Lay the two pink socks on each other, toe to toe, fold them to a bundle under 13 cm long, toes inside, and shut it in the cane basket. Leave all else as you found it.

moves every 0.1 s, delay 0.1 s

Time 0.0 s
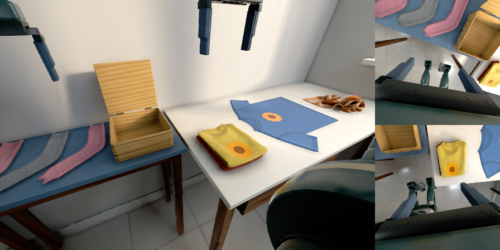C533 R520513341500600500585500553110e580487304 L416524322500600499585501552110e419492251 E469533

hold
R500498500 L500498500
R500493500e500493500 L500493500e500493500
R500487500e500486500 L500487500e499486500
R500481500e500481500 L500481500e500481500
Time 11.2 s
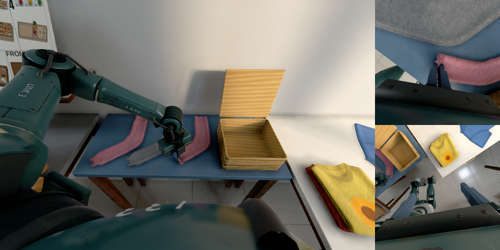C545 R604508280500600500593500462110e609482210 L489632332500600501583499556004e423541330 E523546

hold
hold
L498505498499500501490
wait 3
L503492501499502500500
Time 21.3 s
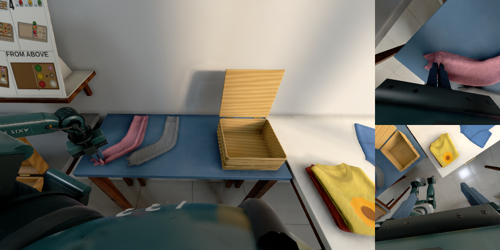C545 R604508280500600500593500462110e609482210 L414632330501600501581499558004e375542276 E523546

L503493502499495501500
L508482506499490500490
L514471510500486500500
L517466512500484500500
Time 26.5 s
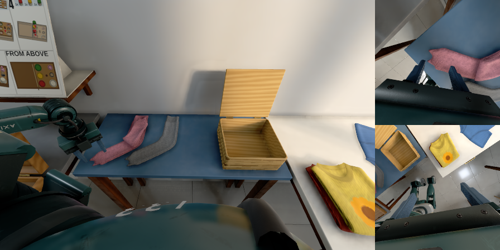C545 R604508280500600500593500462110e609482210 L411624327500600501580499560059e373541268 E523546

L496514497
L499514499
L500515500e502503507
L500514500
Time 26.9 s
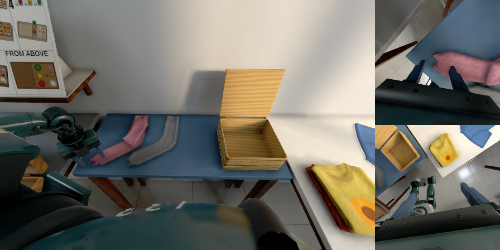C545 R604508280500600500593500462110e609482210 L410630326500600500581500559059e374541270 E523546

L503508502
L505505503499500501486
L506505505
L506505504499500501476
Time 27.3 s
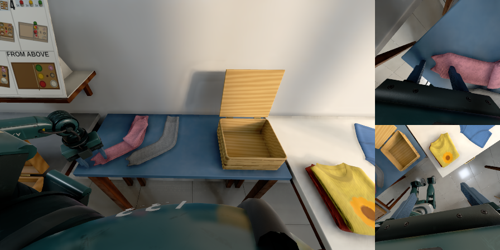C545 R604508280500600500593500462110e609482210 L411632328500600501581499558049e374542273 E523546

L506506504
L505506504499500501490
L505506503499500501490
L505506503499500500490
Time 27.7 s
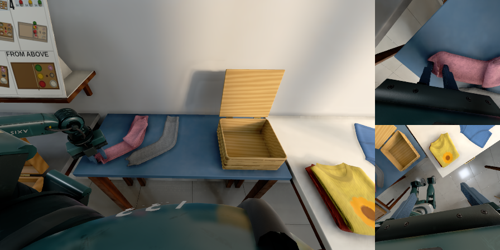C545 R604508280500600500593500462110e609482210 L414632330500600501581499558021e375542277 E523546

L503506502499500500491
L502506501499500500493
hold
hold
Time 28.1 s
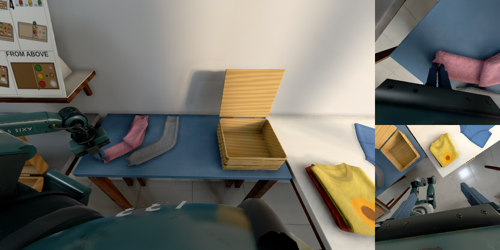C545 R604508280500600500593500462110e609482210 L416632331501600501581499558006e375542278 E523546

hold
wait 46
L504493502499494501500
L509480506499488501500
L515467512500484500495
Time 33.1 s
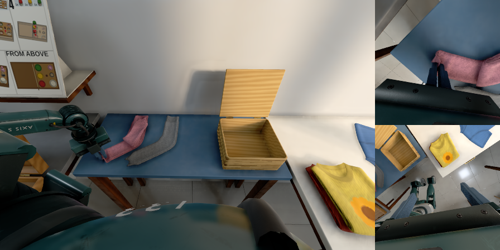C545 R604508280500600500593500462110e609482210 L418628332500600500576500565005e376541278 E523546

L519462514500482500500
L523465517499481500500
L526471520499481500500
L528478524500481500500
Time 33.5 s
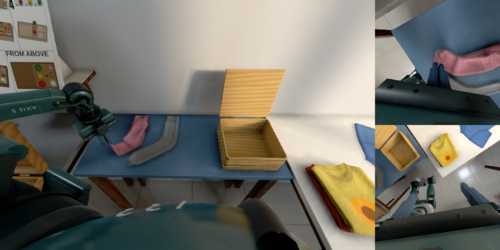C545 R604508280500600500593500462110e609482210 L427613339500600500555501584004e378540286 E523546

L530483526500480500500
L528491528500480499500
Re500500499 L523499529501481499500e520492532
L518510532501482500500
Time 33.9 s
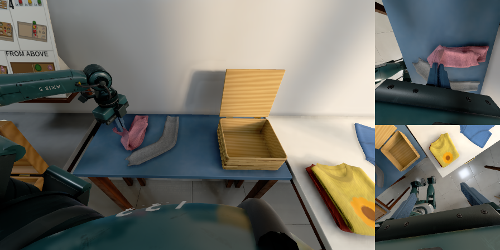C545 R604508280500600500593500462110e609482210 L439608351500600500528500596004e386538300 E523546

L513518535501484500500
L508527534500485500500
L504530532500486500500
L502528527500489500500
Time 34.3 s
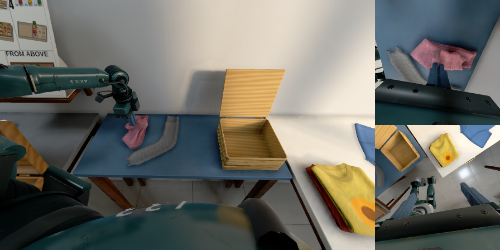C545 R604508280500600500593500462110e609482210 L443618366500600499505501600004e397538313 E523546

L501522521501491500529
L500513512
hold
hold
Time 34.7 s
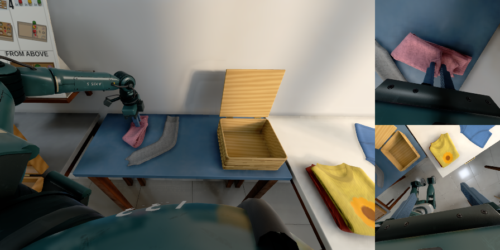C545 R604508280500600500593500462110e609482210 L443625372500600500497500600024e402540317 E523546

hold
hold
L500498499500500500509
L500490498
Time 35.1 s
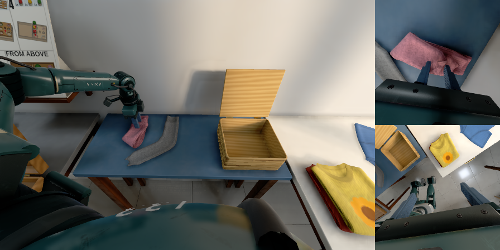C545 R604508280500600500593500462110e609482210 L443624372500600500497500600033e401540317 E523546

L500481494500500500518
L499479481
L498483467500500500507
L497491459
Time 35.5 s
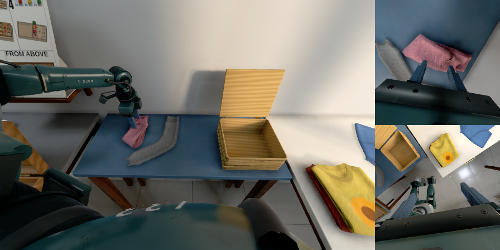C545 R604508280500600500593500462110e609482210 L443616364500600501497499600057e395538311 E523546

L497497458
L498500466
L499500476
L499500488
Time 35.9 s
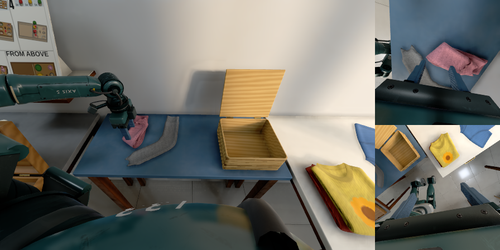C545 R604508280500600500593500462110e609482210 L442615349500600501497499600057e387539302 E523546

L500500496499500500503
hold
hold
hold
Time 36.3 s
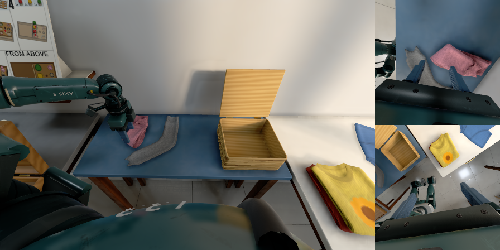C545 R604508280500600500593500462110e609482210 L442615348500600500497500600060e387539302 E523546

hold
L500502507504500500486
L501504514508500500471
L501505517510500500500
L501507519511500500465
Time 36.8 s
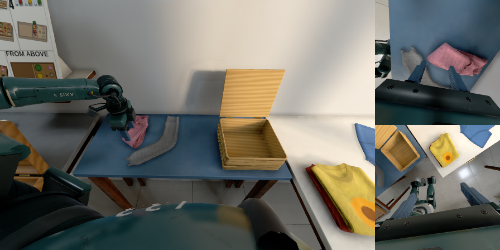C545 R604508280500600500593500462110e609482210 L442617352500600508497492600046e387539302 E523546

L501510521511500500500e503499505
L501512522511500501475e504498508
L501512521510500501500
L501512518508500500500
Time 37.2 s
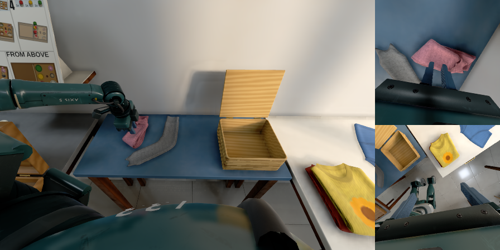C545 R604508280500600500593500462110e609482210 L442621361499597524497476597010e389539305 E523546

L501507510
L499503503502500500500
L500500500
hold
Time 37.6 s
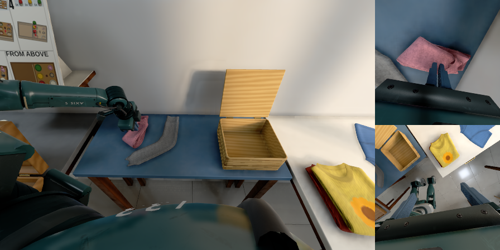C545 R604508280500600500593500462110e609482210 L442624365499595530497470595005e390540306 E523546

L500501501
L501506505
L502511509
L502509513
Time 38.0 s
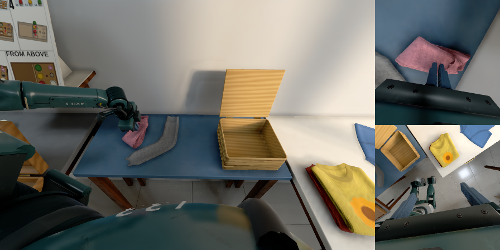C545 R604508280500600500593500462110e609482210 L443625366499595530497470595005e392540308 E523546

L500503517
L500500519500500500497
L500500519
L500500519500500500503
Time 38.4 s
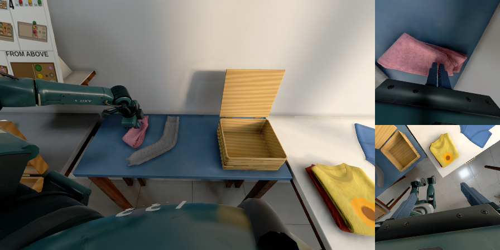C545 R604508280500600500593500462110e609482210 L443627374499596529497471596000e396541312 E523546

L499498518500500500509
L499489513
L500479506500500500514
L500477492497500500500
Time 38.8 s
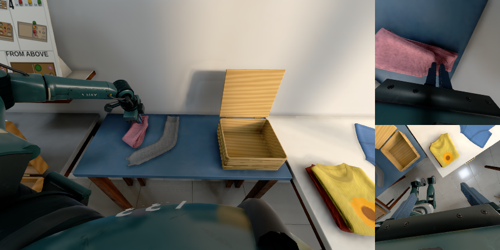C545 R604508280500600500593500462110e609482210 L443624380499596529497471596012e397540313 E523546

L499481477494500500519
L498488464491500500500
L498494456488500499522
Re500500500 L499497453487500499500e488497486
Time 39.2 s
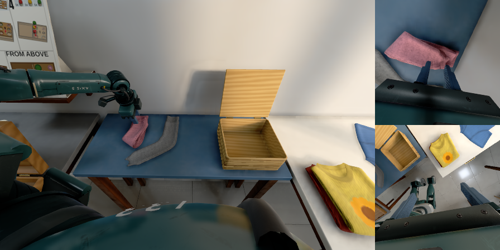C545 R604508280500600500593500462110e609482210 L442617369499598519497481598040e392538308 E523546

L499497455488500500515
L499497461490500500500
L498498470492499500500
L499499484495499500500
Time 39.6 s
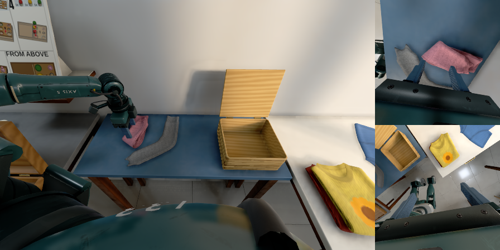C545 R604508280500600500593500462110e609482210 L442615351500600503497497600059e387538302 E523546

L500500495
hold
hold
L498510498
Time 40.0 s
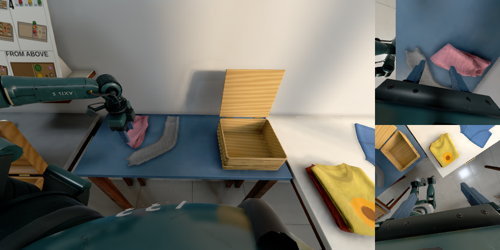C545 R604508280500600500593500462110e609482210 L442615348500600500497500600059e387538302 E523546

L497519496
L497523495
L497522496
L498519497
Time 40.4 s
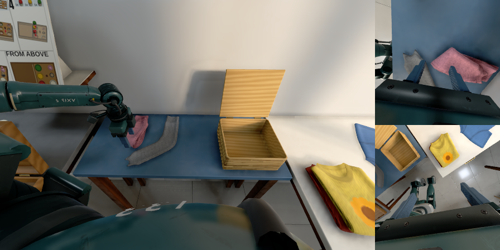C545 R604508280500600500593500462110e609482210 L440624346500600500497500600059e387540302 E523546

L499516498
L500514499
L500512501
L500508504
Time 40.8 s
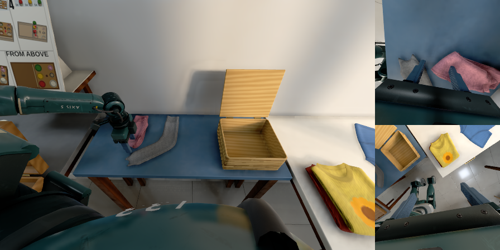C545 R604508280500600500593500462110e609482210 L440630346500600500497500600059e389541304 E523546

L499504506500500500486
L499504508
L499504509499500500476
L499504508
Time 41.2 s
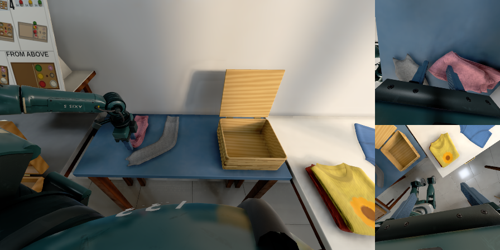C545 R604508280500600500593500462110e609482210 L440631349500600501497499600036e390541306 E523546

L499504507499500500490
L499504507499500500490
L499504508499501500490
L499504505499501500490
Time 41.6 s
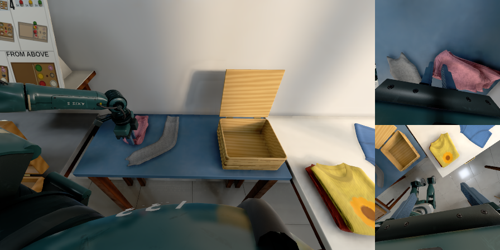C545 R604508280500600500593500462110e609482210 L440630353500600501497499600017e391541307 E523546

L499504502499500500492
L499504500500500500494
L499504500500500500495
hold
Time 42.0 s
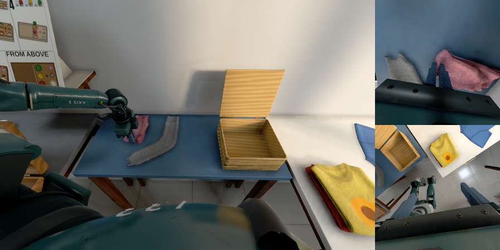C545 R604508280500600500593500462110e609482210 L440630353501600501497499600008e391541308 E523546

L499502501
L499492504e500494502
L499480508
L500469514501500501500
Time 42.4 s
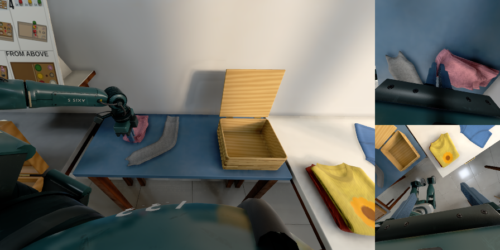C545 R604508280500600500593500462110e609482210 L440626354500600500497500600007e391539307 E523546

L501466519503500501500
L503471526509500500500
L503479531514500500500
L503489534517500501500
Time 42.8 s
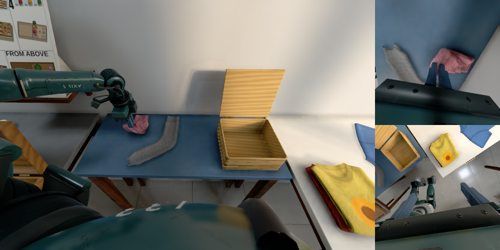C545 R604508280500600500593500462110e609482210 L441614365500599513497487599007e391537307 E523546

L504496535517500501500
L504506535516500500500
L503514534514500500500
L503518528511500500500
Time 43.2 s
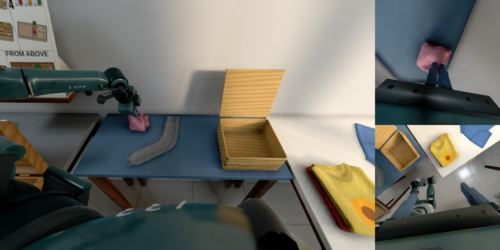C545 R604508280500600500593500462110e609482210 L442615380499594535497465593007e394538311 E523546

L502516522509501500522
L501509512506501500500
hold
L500500500
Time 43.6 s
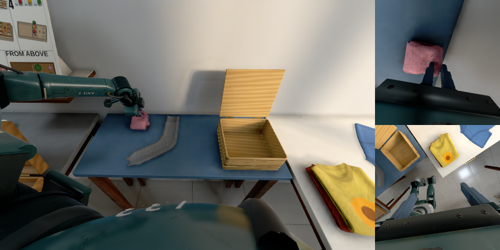C545 R604508280500600500593500462110e609482210 L443620387499590544498456590026e397540313 E523546

hold
hold
L500499499500501501506
L500490497499505502500
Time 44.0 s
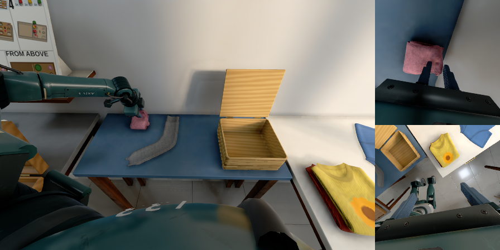C545 R604508280500600500593500462110e609482210 L443620386499590544498456590034e397540313 E523546

Re500500499 L500480494499511504509e494491494
L500477491499515506500
L500479489498516506507
L500486491498516506500
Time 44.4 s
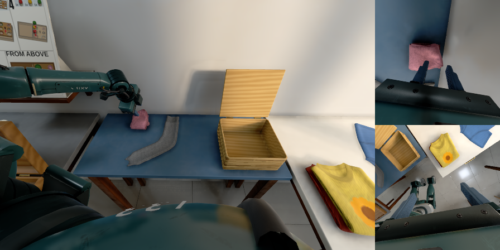C545 R604508280500600500593500462110e609482210 L443611383500591542520459589050e393537309 E523546

L500493494498516506507
L500498495498517507500
L501498496499517506507
L500499496498516506500
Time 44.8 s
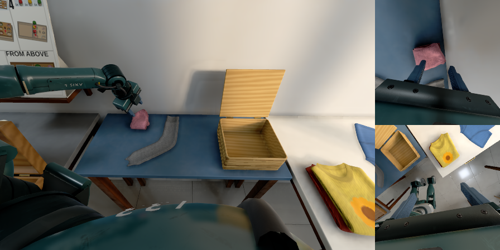C545 R604508280500600500593500462110e609482210 L443609380502592539545464582064e392536308 E523546

L500500495498516506506
L500500495499516506500
L500500495499516506507
L500500495498517507500
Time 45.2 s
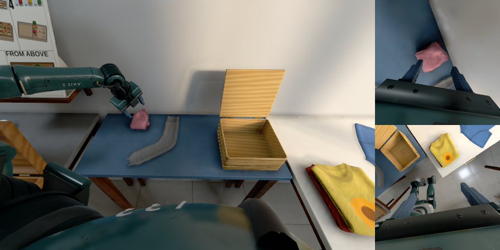C545 R604508280500600500593500462110e609482210 L443608378503593536567471568077e391536307 E523546

L500501495498517507507
L500501494498516506500
L499501494498516506507
L499501494498517506500
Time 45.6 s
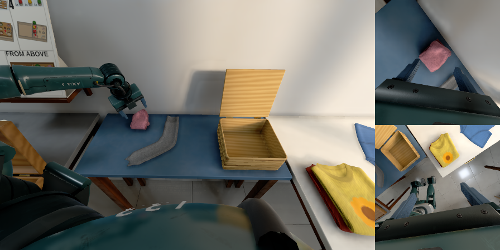C545 R604508280500600500593500462110e609482210 L443609376502594533585481550092e391536307 E523546

L500501494498516506506
L500501494499516506500e501496500
L500501495499517507507
L500501495498517507500
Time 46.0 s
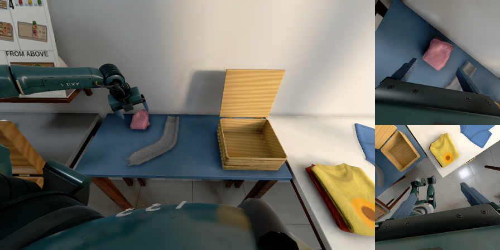C545 R604508280500600500593500462110e609482210 L443609373501595530596490527105e391535307 E523546

L499501494498516506505
L499501495499514505500
L500500496499512505500
L500500498499507503500
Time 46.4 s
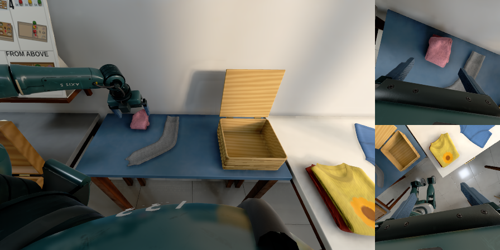C545 R604508280500600500593500462110e609482210 L443610371499596528600499505110e391535307 E523546

hold
hold
L500500500500500500500
L500502501
L500508509
